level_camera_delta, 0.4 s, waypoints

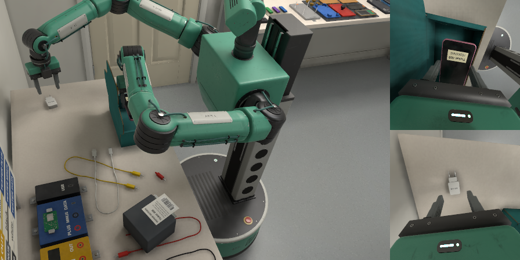R -475 892 1066, 1 100 1, 81 -2 58, 60. L -134 872 1001, 1 100 0, 93 -1 37, 70. Base. Camera 979, 8 70 71, 99 -12 0

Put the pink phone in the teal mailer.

R501542496500503500500 L490534496500500500490 B500500500
